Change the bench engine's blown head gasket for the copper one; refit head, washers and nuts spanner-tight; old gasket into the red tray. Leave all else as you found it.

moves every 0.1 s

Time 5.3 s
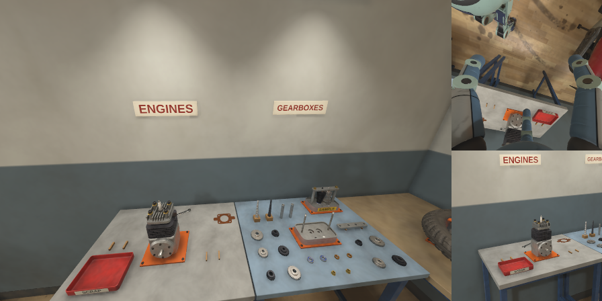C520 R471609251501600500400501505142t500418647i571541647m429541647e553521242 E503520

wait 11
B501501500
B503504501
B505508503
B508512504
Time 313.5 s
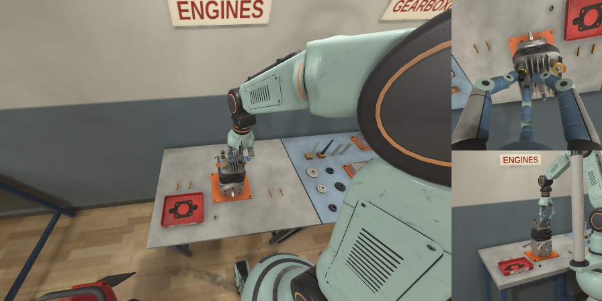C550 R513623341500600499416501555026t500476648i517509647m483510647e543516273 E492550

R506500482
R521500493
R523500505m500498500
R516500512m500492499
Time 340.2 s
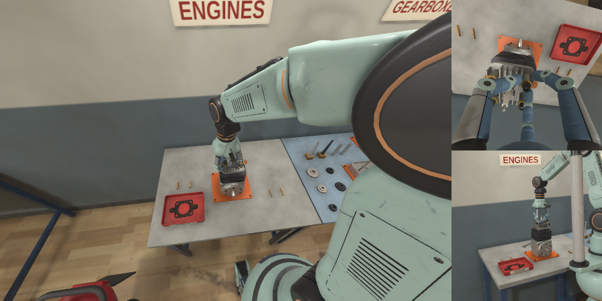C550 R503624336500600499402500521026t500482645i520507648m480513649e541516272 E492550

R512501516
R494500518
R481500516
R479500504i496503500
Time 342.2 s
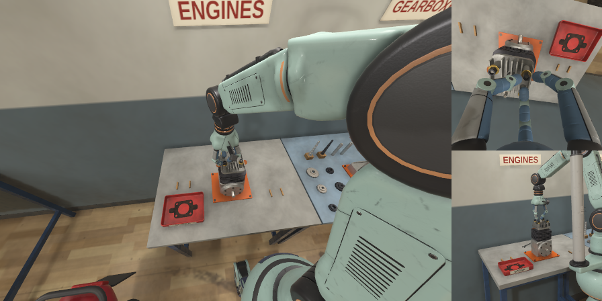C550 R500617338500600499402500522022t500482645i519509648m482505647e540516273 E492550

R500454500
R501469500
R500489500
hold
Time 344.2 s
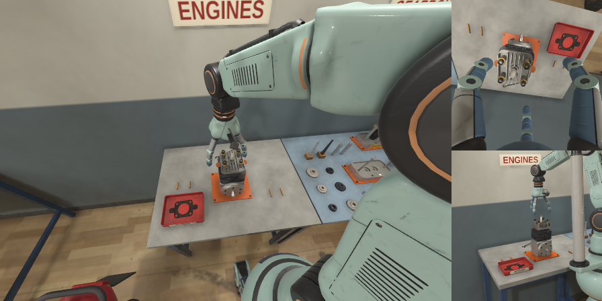C550 R500606338500600499402500522127t500431651i563537649m437537649e543515269 E492550

Rt500513503i491495503m509495503
Rt500513502i491495502m509495502
Rt500513502i491495502m509495502
Rt500513501i491495501m509495501
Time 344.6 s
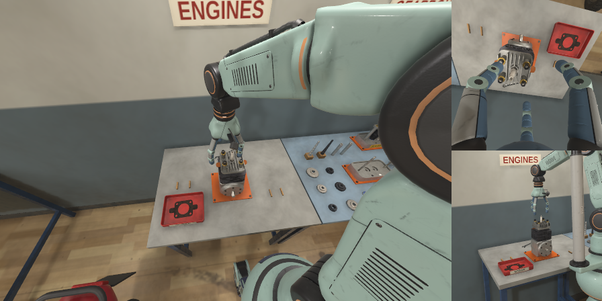C550 R500606338500600499402500522100t500448654i553531652m447531652e543515269 E492550

Rt500513500i491495501m509495501
Rt500510500i491495501m509495501
Rt500508499i491495500m509495500
Rt500507499i491495500m509495500
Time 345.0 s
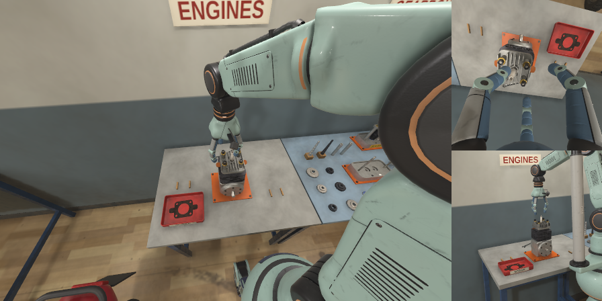C550 R500606338500600499402500522074t500461654i542524653m458524653e543515269 E492550

R500500502t500492497i511506497m489506497
R500501510t500491493i514508494m486508494
R501502520t500500488
R501503529500502500500t500511487i503501496m497501496
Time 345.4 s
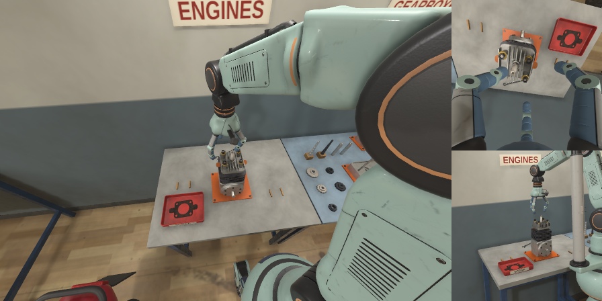C550 R501607344500600499402500522092t500459644i553530648m448530648e541516272 E492550

R502505537500504500500t500512486i494497498m506497498
R502509544500507500500t500511491i491495499m509495499
R502513548500510500500i490494500m510494500
R502518549501512500500i489494498m511494498
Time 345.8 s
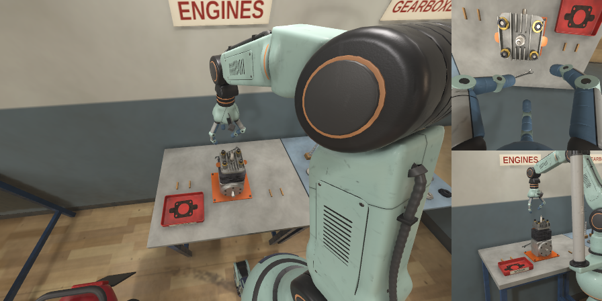C550 R501611363500600498406500533069t500472633i543525646m457525646e537523287 E492550

R503523547501513500500i490494495m510494495
R502528544501513500500i490494491m510494491
R502533541501512500500i489493488m511493488
R502538536501512500500t500497504i490494491m510494491
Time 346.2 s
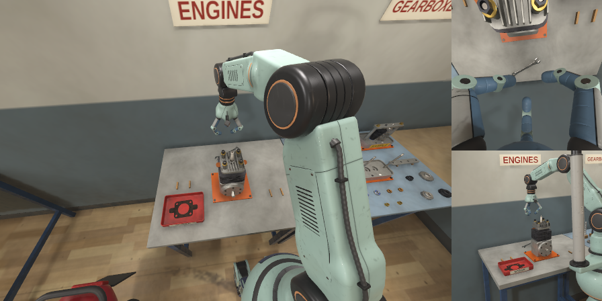C550 R502624382500600498414501550046t500472633i528516635m472516635e533536303 E492550

R502541533501513500500t500490508i491495495m509495495
R501543531501513500500t500493505i499500500m501500500
R501545529501513500500t500497499i496498500m504498500
R501546527501512500500t500509494i499499500m501499500
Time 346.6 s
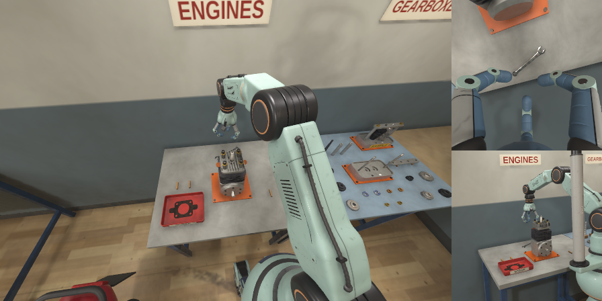C550 R503640394500600498423501564044t500465638i524514633m476514633e530551317 E492550

R501547523501512500500t500506495i494496497m506496497
R501548518501513501500t500505496i498499499m502499499
R500547513501513501500t500503498
R500543507501512500500t500506497i496498498m504498498
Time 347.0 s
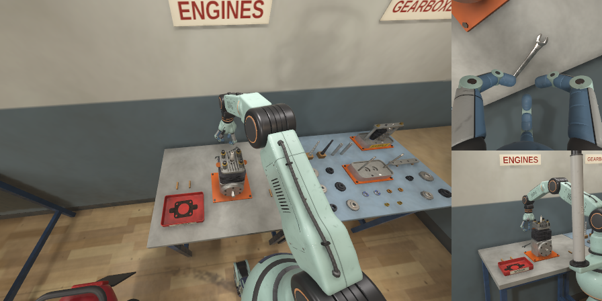C550 R503661402499600498437501578033t500472633i520512632m480512632e528568326 E492550

R500539503501510500500t500504500i501500501m499500501
R500535501501506500500t500502499i497498499m503498499
R500530501t500500501i502501501m498501501
R500526500i502501501m498501501
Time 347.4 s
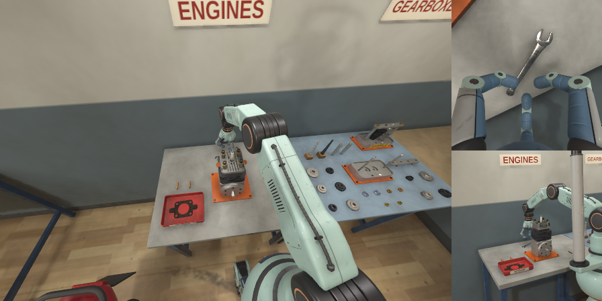C550 R503678403499600499445500583029t500476632i519511632m481511632e527577329 E492550

R500521500
R500511499
hold
hold
